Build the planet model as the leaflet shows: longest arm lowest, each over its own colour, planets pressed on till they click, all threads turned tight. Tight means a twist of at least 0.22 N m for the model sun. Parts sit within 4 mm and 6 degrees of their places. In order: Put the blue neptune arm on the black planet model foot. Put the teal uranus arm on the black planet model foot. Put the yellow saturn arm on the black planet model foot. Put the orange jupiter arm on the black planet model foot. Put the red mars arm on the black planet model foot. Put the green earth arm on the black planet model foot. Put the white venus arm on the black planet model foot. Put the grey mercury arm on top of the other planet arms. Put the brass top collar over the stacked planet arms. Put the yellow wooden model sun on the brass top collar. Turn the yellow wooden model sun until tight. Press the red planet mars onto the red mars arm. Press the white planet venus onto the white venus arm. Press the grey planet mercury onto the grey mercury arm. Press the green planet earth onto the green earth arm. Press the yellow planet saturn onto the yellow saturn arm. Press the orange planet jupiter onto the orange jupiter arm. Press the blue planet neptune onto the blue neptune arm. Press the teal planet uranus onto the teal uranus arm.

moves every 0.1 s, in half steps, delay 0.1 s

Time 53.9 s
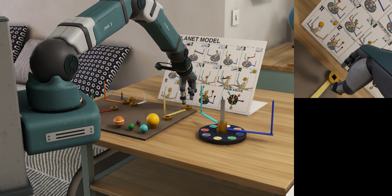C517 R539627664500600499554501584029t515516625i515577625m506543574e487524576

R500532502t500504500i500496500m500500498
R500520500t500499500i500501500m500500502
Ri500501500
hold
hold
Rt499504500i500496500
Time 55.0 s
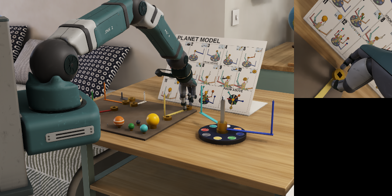C517 R539632664500600499554501584020t515522625i515570625m506543574e488529577

Rt500505500i500496500
Rt500506500i500496500
Rt500503499i500499500
Rt500507498i500495499m500500499
Rt500512497i501490497m500500497
Rt501515497i502488497
R502498500t501514497m500500497
R500478500i502488497m500500497
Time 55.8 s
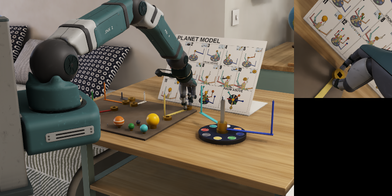C517 R539632664500600499554501584015t515525624i515567625m507543572e488529577

R500454496m500500497
R500436482502502500500m500500497
R499432468
R499440448500504500500m500500497
R499448430500506500500
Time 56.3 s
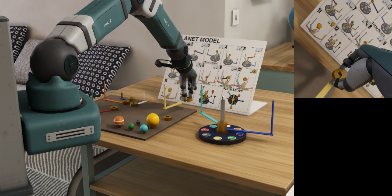C517 R539619659500600500555499584015t515526624i516567625m507543568e486514571

R498448415500508500500
R497446407498508502500m500500497
R495446403498510502500
R497448403498510502500
R498454413498508500500m500501499
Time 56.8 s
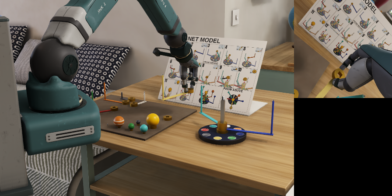C517 R538607639500600501561499580015t515526624i516567625m507544564e482497559

R499466426498508500500
R500488438498508502500
R501508444498508502500
R501528452
R502542460500504500500
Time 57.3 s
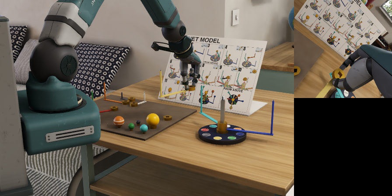C517 R537601620500600500566500575015t515526624i516567625m507544563e479487548

R501556472500504500500
R500564482
R501574488
R501582490
R501578490500502500500
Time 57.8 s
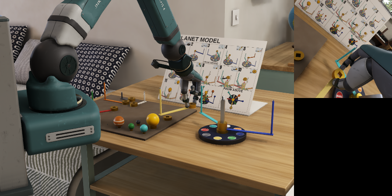C517 R537616613500600500568500573015t515526624i516567625m507544563e484492551

R501568492
R500556496
R500546498
R500526500
hold
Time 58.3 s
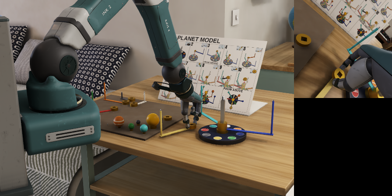C517 R537634612500600500569500573015t515526624i516567625m507544563e491504558

hold
R496502502491480489500t502512497i501489497
R494502501482458476500t502510498i500491498
R492502501479446468500t501508498i501493498
R492504501479444464500t499506499i501493499
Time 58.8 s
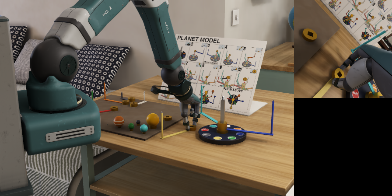C517 R537634612508599494558500582015t517526624i515568625m507544563e491504559

R490506501484446458500t497505499i501494499
R490508501486448454500t497504500m500500501
R488510499491450451500t498503500m500500502
R488508497493454449500i501495499m500500503
R490506497497464451500t501504499
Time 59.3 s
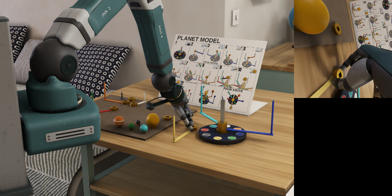C517 R536635612553585495509500600016t515526625i515568626m507544564e489506562

R492506497500472460500m500500502
R496502498500486476500
R498502500501494490500t500504499
R500500500m500500501
R500500500500500500500
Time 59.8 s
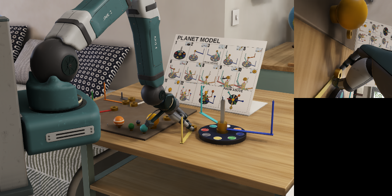C517 R535635612571570505493500600016t516526625i515568625m507544567e490509565

R502500500t500503499i500497499
Rt500501500i500499500
R500498500t500499500i500501500m500500499
R500498500t500497500i500503500
Rt500495500i500505500
Rt500493500i500507500m500499503
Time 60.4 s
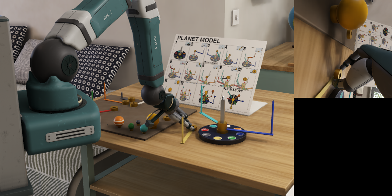C517 R535635612571570505493500600019t515524624i515569625m507544566e490509564

Rm500499505
Rt500497500m500500506
Rm500500505
hold
hold
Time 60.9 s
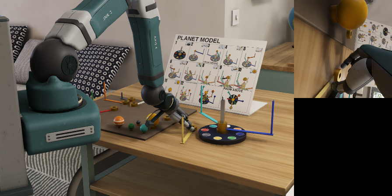C517 R535635612571570505493500600027t515518624i515576626m507544572e490509564

R500498500
hold
R504492502499504506500
R508488503500510516500
R510488503499518526500
